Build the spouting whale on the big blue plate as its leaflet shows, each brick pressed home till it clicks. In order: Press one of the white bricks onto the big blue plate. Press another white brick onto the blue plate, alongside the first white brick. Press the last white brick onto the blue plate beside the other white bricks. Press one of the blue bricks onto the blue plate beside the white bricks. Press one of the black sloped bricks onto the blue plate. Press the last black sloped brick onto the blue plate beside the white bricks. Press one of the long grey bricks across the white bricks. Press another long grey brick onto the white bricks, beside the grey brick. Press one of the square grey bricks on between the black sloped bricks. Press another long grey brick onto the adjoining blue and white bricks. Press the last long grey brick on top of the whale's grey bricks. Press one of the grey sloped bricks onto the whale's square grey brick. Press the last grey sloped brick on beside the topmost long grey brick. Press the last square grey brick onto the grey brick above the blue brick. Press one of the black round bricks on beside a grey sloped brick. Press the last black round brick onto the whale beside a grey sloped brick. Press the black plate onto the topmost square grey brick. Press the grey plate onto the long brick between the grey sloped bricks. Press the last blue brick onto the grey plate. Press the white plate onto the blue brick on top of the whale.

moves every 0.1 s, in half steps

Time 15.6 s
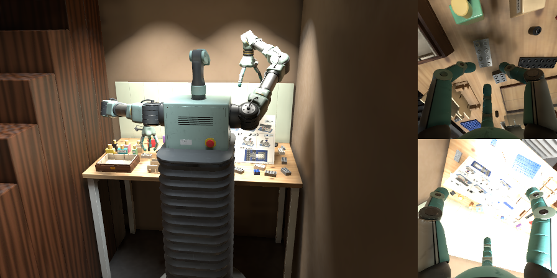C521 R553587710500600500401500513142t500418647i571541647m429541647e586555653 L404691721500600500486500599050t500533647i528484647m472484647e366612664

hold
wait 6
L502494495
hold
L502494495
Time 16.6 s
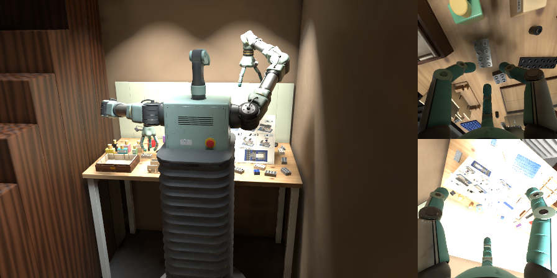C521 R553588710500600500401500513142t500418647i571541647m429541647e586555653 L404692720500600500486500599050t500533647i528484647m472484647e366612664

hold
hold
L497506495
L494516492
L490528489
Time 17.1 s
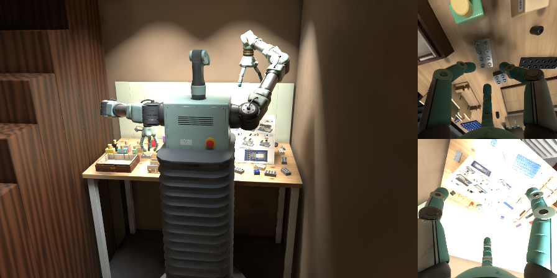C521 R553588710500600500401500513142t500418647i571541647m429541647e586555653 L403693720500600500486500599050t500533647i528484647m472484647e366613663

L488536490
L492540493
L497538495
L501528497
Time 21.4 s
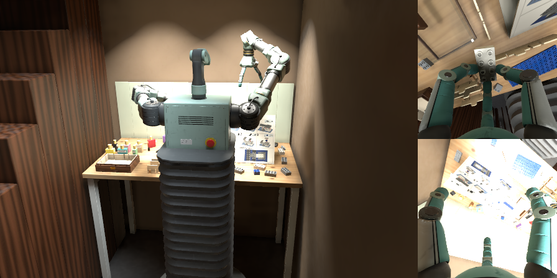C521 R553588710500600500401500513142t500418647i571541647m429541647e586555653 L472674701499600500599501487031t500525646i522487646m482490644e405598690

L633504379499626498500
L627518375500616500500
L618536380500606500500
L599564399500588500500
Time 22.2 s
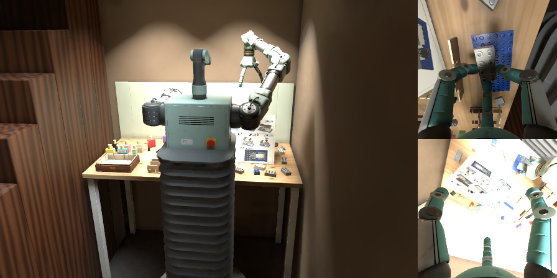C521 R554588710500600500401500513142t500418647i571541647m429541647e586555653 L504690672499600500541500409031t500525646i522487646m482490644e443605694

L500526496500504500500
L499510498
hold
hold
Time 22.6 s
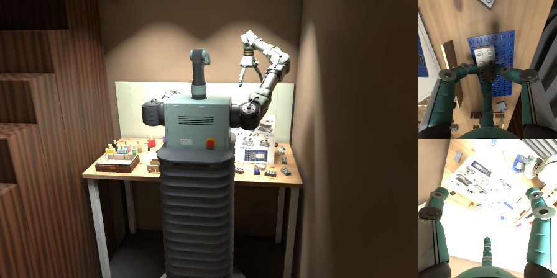C521 R553588710500600500401500513142t500418647i571541647m429541647e586555653 L504693671499600500540500408031t500525646i522487646m482490644e444608694

hold
hold
hold
Li495506498m501500500
hold
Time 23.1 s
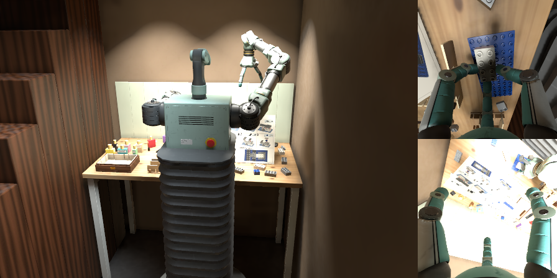C521 R553588710500600500401500513142t500418647i571541647m429541647e586555653 L504693671499600500540500408031t500525646i522487646m482490644e444608694

hold
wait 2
L495498498
hold
hold
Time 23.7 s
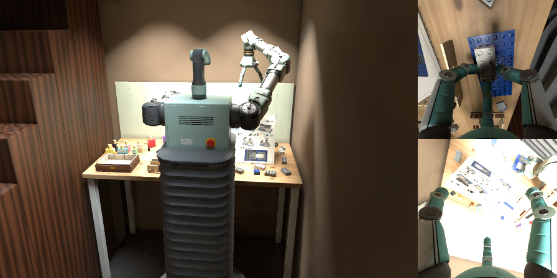C521 R553588710500600500401500513142t500418647i571541647m429541647e586555653 L504693671499600500540500408031t500525646i522487646m482490645e444608694

L496498497
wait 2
L497504499499496498500
L496508500499494498500
L496516500
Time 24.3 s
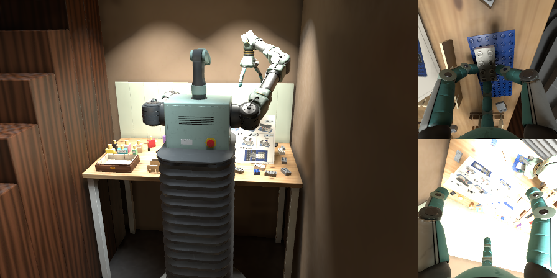C521 R553588710500600500401500513142t500418647i571541647m429541647e586555653 L504694671500600499541500409031t500525646i522487646m482490645e443609694

L495520498
L496522497
L496520497502500499500
L499516498
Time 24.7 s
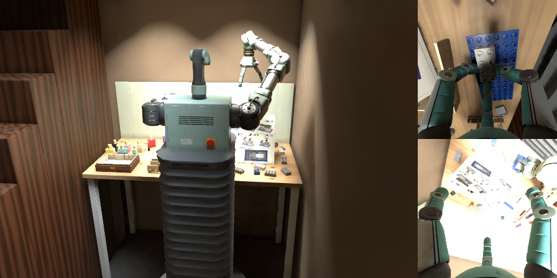C521 R553588710500600500401500513142t500418647i571541647m429541647e586555653 L503698671500600499542500409031t500525646i522487646m482490645e443611694

L499512498
L499508498m502501499
L499508498
hold
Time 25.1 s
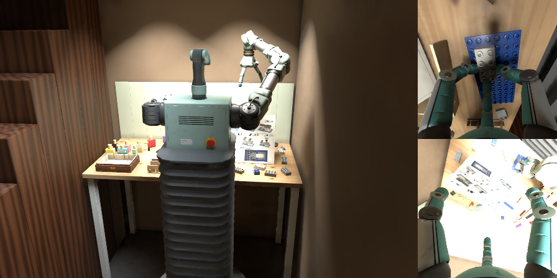C521 R553588710500600500401500513142t500418647i571541647m429541647e586555653 L503700671500600500542500409031t500525646i522487646m483490644e443613694

L500502500
hold
L498500501
L496500500
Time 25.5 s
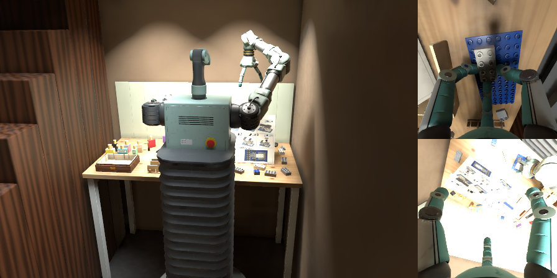C521 R553588710500600500401500513142t500418647i571541647m429541647e586555653 L503700672500600500542500409031t500525646i522487646m483490644e443613694

L493500499
L494500497
L496500493
L499500494
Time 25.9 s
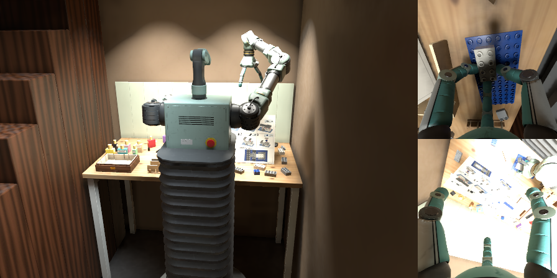C521 R554588710500600500401500513142t500418647i571541647m429541647e586555653 L503700672501600500542500409031t500525646i522487646m483490644e443613694

L502500495
L501500497
L497500499
hold
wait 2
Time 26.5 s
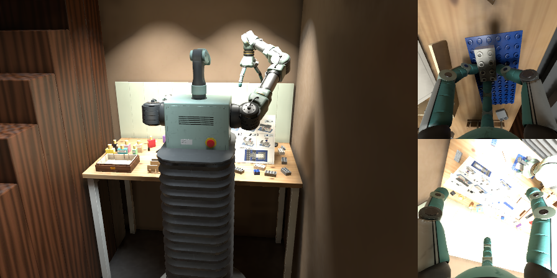C521 R553588710500600500401500513142t500418647i571541647m429541647e586555653 L503700671500600500542500409031t500525646i522487646m483490644e443613694

L497498499t500498500i498503499m500501500
L497496499t500501500i499500500m501500500
Lt500501500i501499500m499499500
L497494499t500502500i502499500m498498500
L499486498m498499500
L499478498
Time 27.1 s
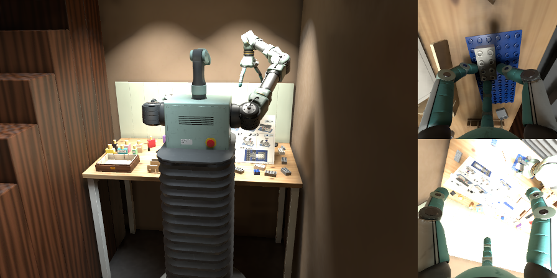C521 R553588710500600500401500513142t500418647i571541647m429541647e586555653 L503699672500600500542500409035t500528647i524486646m481489644e443613694

L499470498m498499501
L498468496m497498501
L498474496m496498501
Lm497498501
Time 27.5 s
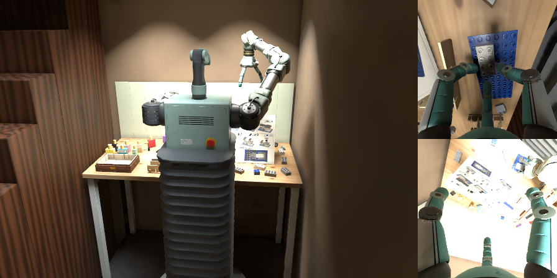C521 R553588710500600500401500513142t500418647i571541647m429541647e586555653 L503695671500600500542500409038t500528647i524486646m478487645e443610694

Lm497498501
hold
L497498499
hold
L499498498t500495500i496502500m503502500
L501498497
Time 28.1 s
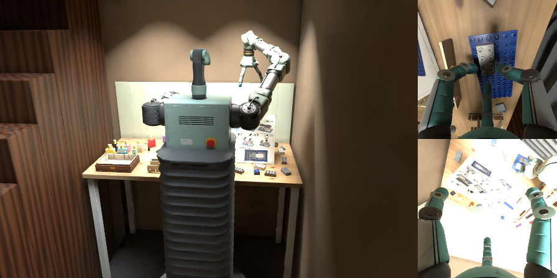C521 R553588710500600500401500513142t500418647i571541647m429541647e586555653 L503695671500600500542500409038t500527647i523486646m476486646e443609694

L504498498t500495500i496502500m504502500
L505498497t500495500i496502500m504502500
L507498496t500495500i496502500
L507498496t500495500i496503500m504502500
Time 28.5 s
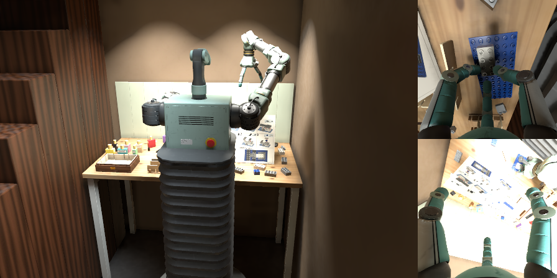C521 R553588710500600500401500513142t500418647i571541647m429541647e586555653 L504695671500600500542500409026t500520647i518489646m481489646e444609694

L507498496t500495500i496503500m504502500
L505498497t500495500i496503500m504502500
L505498497t500495500i496502500m504502500
L505498497t500495500i496502500m504502500
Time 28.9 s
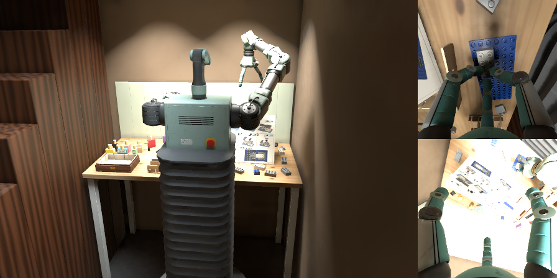C521 R553588710500600500401500513142t500418647i571541647m429541647e586555653 L506695671500600500542500409015t500513647i514492647m485491646e445609694

L505498497t500495500i496502500m504503500
L505498497t500495500i496503500m504503500
L506498499t500495500i496503500m504503500
L508498498t500495500i495503500m504502500
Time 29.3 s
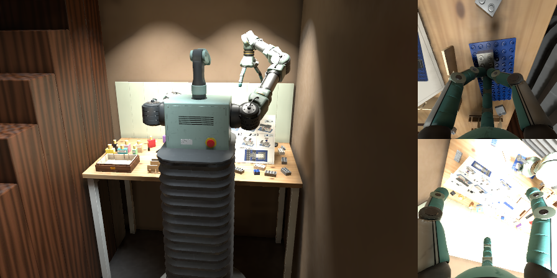C521 R553588710500600500401500513142t500418647i571541647m429541647e586555653 L507695671500600500542500409005t500508647i510495647m489494647e446609694

L505504497i495502500m504502500
L503510496i495503499m505503500
L499518498t500498499m505503500
L499524498t500496498i495504497m504503498
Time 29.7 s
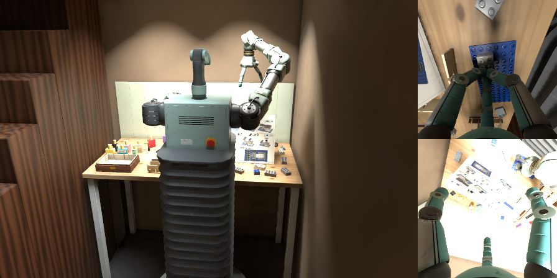C521 R553588710500600500401500513142t500418647i571541647m429541647e586555653 L508696671500600500542500409000t500506648i507495648m492495648e447610694

L497532499t500487492i484510489m514509490
L497538499t500477484i471517476m526516477
L497536499t500471478i464521465m533521467
L496538502t500473480m531521469
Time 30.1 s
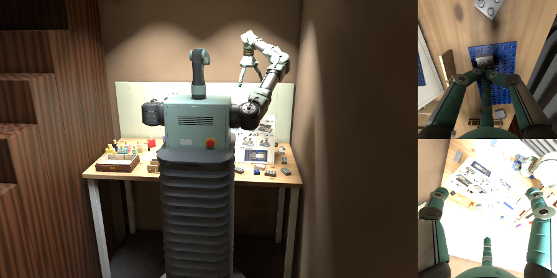C521 R553587710500600500401500513142t500418647i571541647m429541647e586555653 L508697671501600500542500409000t500503645i505496646m495495645e447612693

L496538500i466521467m531520470
Lm531520471
L496530500i467521468
L496516500
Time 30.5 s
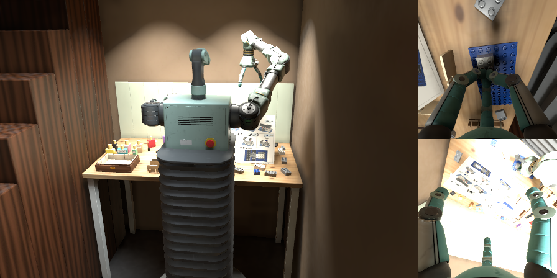C521 R553587710500600500401500513142t500418647i571541647m429541647e586555654 L508697671501600501542500409000t500503645i505496646m495495645e447612693

L496498500
L496476500
L496466497
Li466521467m531520470
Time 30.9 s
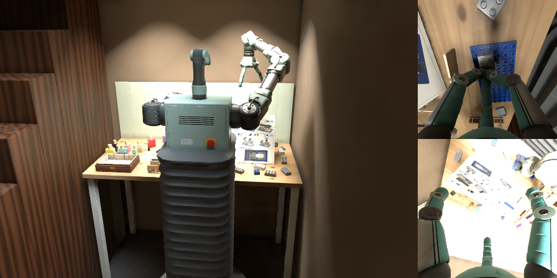C521 R554588711500600500401500513142t500418647i571541647m429541647e586555653 L508695672500600500542500409000t500503646i505496647m495495645e447610694

L496480493
hold
hold
hold
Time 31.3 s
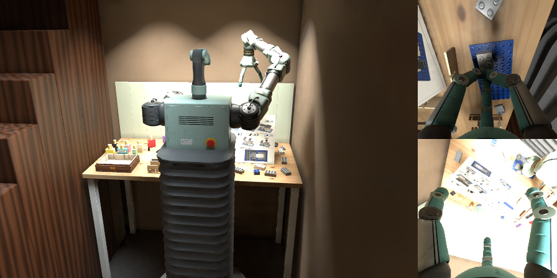C521 R553587710500600500401500513142t500418647i571541647m429541647e586555653 L508693671500600500542500409000t500503646i505495647m495495645e447608694

hold
Lt500478485i471518475m526517478
L494482501t500484489i478514483m519513485
L486456503t500490494i486509490m512508492
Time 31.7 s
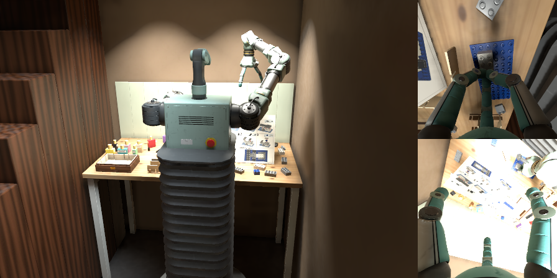C521 R553588710500600500401500513142t500418647i571541647m429541647e586555653 L508692671500600500542500409000t500504646i506496647m495495645e447608694

L463430510t500497498i494504496m503503498
L428416522t500499499i496502498m501501499
L395414532t500498498
L372416540
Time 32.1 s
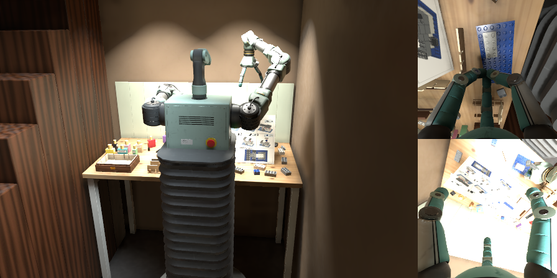C521 R554588710500600500401500513142t500418647i571541647m429541647e586555653 L496679675500600500542500409000t500506646i507495647m493495646e436598695

L362420542
L360420543
L369426539
L382434534
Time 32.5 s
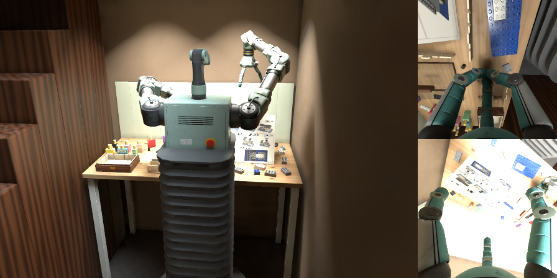C521 R553588710500600500401500513142t500418647i571541647m429541647e586555653 L474667682501600500542500409000t500506646i507495647m493495646e411587690

L408458527
L438488519
L465510511i496502497
L484514504
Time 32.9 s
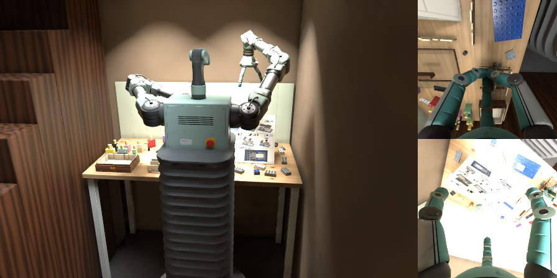C521 R553587710500600500401500513142t500418647i571541647m429541647e586555653 L464665686501600500542500409000t500506646i507495647m493495646e397584685

Lm503502498
hold
hold
hold
hold
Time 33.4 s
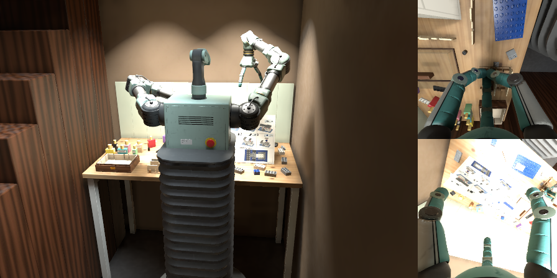C521 R553588710500600500401500513142t500418647i571541647m429541647e586555653 L464666686500600500542500409000t500506646i507495647m493495646e397584685

hold
L502498499
Lm503503499
hold
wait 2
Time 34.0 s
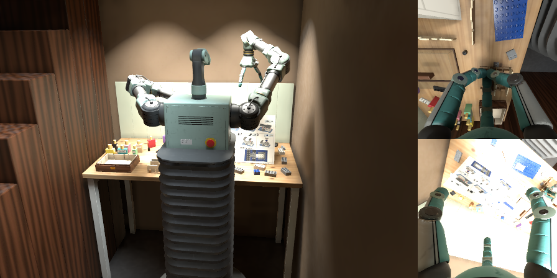C521 R553588710500600500401500513142t500418647i571541647m429541647e586555653 L464666686500600500542500409000t500506646i507495647m493495646e397584685

B498504496
B494514484
B488529467
Li495502498 B484543453
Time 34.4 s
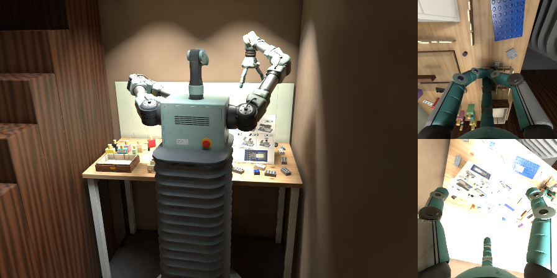C521 R555588704499600500402499519142t500418647i571541647m429541647e584555647 L464666686500600500536500407000t500506646i507495647m493495646e396584687

B480551444
B480553442
B481549447
B485539458
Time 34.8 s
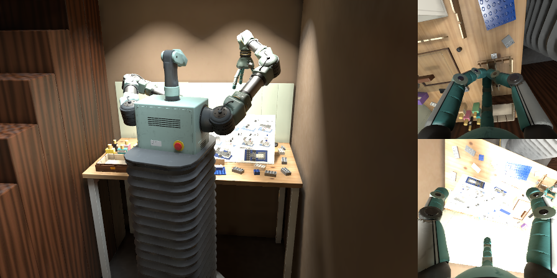C521 R546587687501600500406501534142t500418647i571541647m429541647e570555627 L454665682501600500522500402000t500506646i507495647m493495646e391584696

L513500502 B491523474
Lm504503498
hold
hold
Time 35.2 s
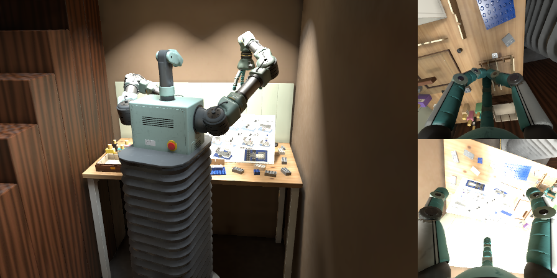C521 R549588685500600500407500537142t500418647i571541647m429541647e566555621 L456666683500600500519500402000t500506646i507495647m493495646e391584699

hold
hold
hold
hold
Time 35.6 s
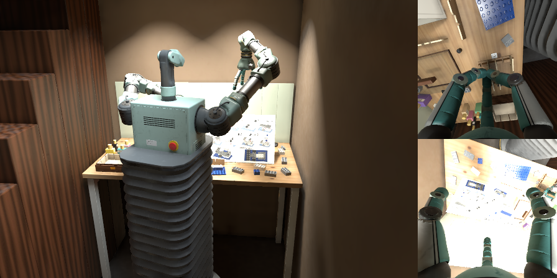C521 R547587684500600500407500536142t500418647i571541647m429541647e566555621 L455665683501600500519500402000t500506646i507495647m493495646e390584698

hold
hold
hold
hold
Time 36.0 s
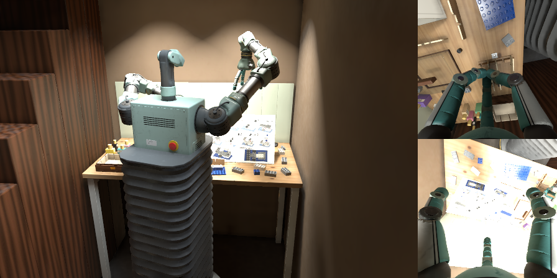C521 R548588685500600500407500537142t500418647i571541647m429541647e566555622 L455666683500600500519500402000t500506646i507495647m493495646e390584698

hold
hold
R509530495500496500500t500507500i494497500m506497500
R522564495500484500500t500512500i490494500m510494500
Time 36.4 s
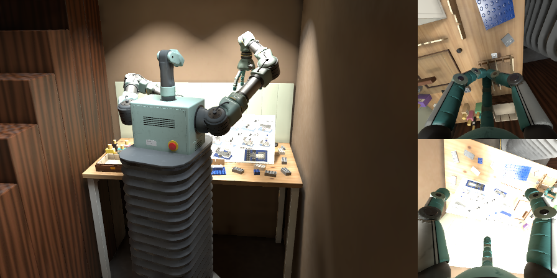C521 R548589684500600500407500536138t500423647i567539647m433539647e566555621 L455666683500600500519500402000t500506646i507495647m493495646e390584698

R539608493498452501500t500511500i490494500m510494500
R549630490496418502500t500509499i491495499m509495499
R551638489495388503500t500506500i491495500m509495500
R546632489493374504500t500505500i490494500m510494500
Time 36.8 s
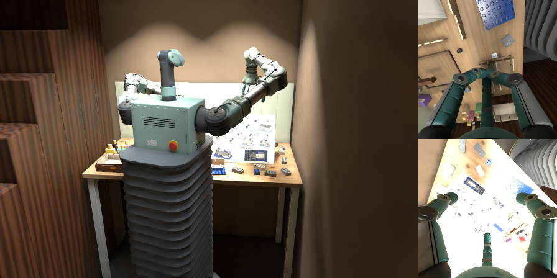C521 R556610684500600498400499491111t500435647i554531647m446531647e575567619 L455666683500600500519500402000t500506646i507495647m493495646e390584698

R540622490492368502500t500505500i490494500m510494500
R537612492494366501500t500507500i492495500m508495500
R535606493495364498500t500508500i496498500m504498500 Li495503497
R534604491495364498500t500508500i497499500m503499500
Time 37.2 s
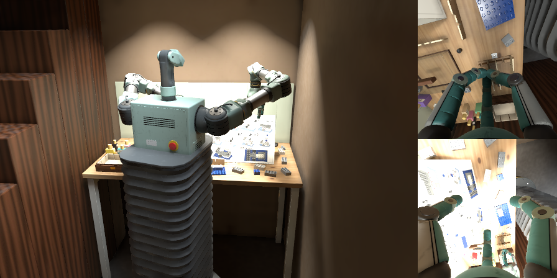C521 R562629683502600494433497425092t500443647i546526647m454526647e580575618 L455666683500600500519500402000t500506646i507495647m493495646e390584698

R532602492494364497500t500499500i496498500m504498500
R529602491495366496500t500509499i482489497m518489497
R526602493496366493500t500503500i500499500m500499500
R523604492496366493500i502501500m498501500
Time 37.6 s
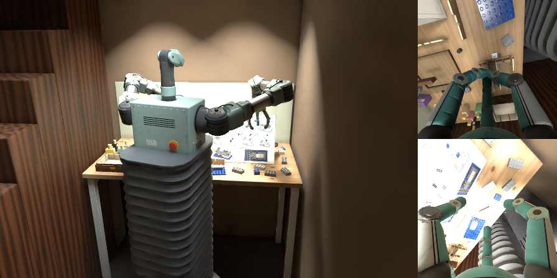C521 R568646682509599495503495400076t500449647i538522646m462522646e583581617 L455666683500600500519500402000t500506646i507495647m493495646e390584698

R523606492498366492500t500499500i509505501m491505501 Li495502498
R521610493499364494500
R520620492501364493500
R519628493502366495500i501501500m499501500
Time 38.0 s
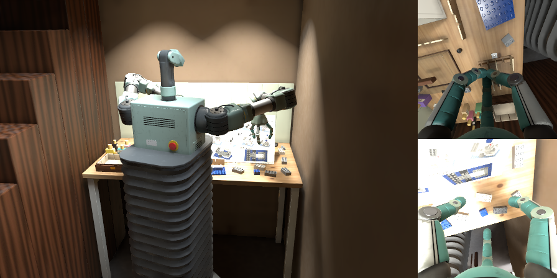C521 R572665681514599503571493430086t500448646i544525647m456525647e586589614 L455666683500600500519500402000t500506646i507495647m493495646e390584698

R514632493503378494500
R511626494504396495500
R504606495503428496500
R500580496504460498500
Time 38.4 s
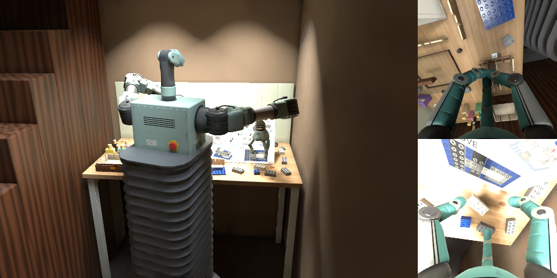C521 R574685681512599512597491477086t500449646i544525647m456526647e589600611 L455666683500600500519500402000t500506646i507495647m493495646e390584698

R498548496502482499500
R497524499
R499508498
hold
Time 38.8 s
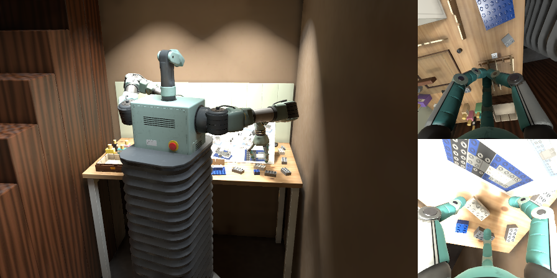C521 R573690681511599513598491482086t500449646i544525647m456526647e589604612 L455666683500600500519500402000t500506646i507495647m493495646e390584698

Li495503497
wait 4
R496494497
R496492497
hold
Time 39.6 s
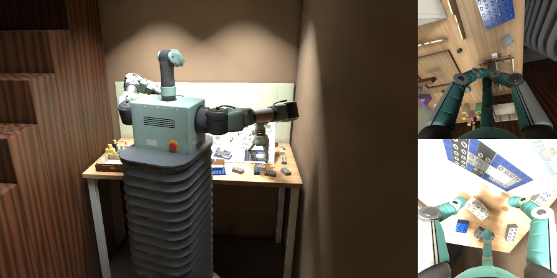C521 R573690681511599513598491482086t500449646i544525647m456526647e589604611 L455666683500600500519500402000t500506646i507495647m493495646e390584698

hold
hold
R500508496
R502518495
R501532493500498500500
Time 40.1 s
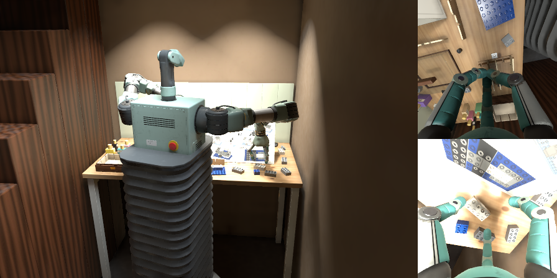C521 R574692680511599513598491482086t500449646i544525647m456526647e589604611 L455666683500600500519500402000t500506646i507495647m493495646e390584698

R502540495
R500544496
R499542498
R499532498
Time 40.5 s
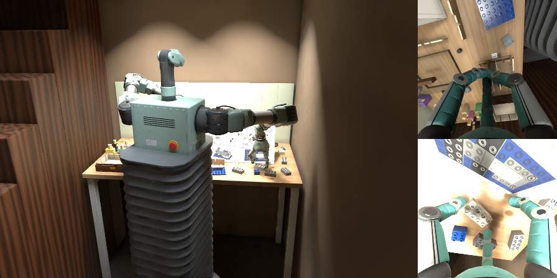C521 R574698680511599513598492483086t500449646i544525647m456526647e588609612 L455666683500600500519500402000t500506646i507495647m493495646e390584698

R499522498
hold
R496504497
Li495502497
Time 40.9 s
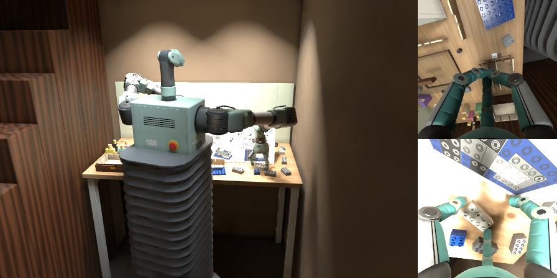C521 R574702680511599513598492483086t500449646i544525647m456526647e588611612 L455666683500600500519500402000t500506646i507495647m493495646e390584698

hold
Li495502498
R499498498
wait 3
Rt500504500i496498500m504498500
Rt500512500i490494500m510494500
Rt500508500i494496500m506496500
